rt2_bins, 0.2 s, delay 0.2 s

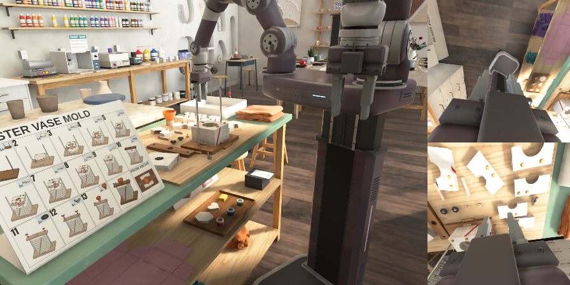R 157 -577 1026, 0 1 -100, -91 -42 -1, 38. L 340 289 1156, -1 -1 -100, 35 -94 0, 42. Base. Camera 887 627 1307, -52 -79 -34, -83 56 -3

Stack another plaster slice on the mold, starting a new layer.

0 127 128 128 128 128 128 152 127 128 128 128 128 128 141 100 103 133
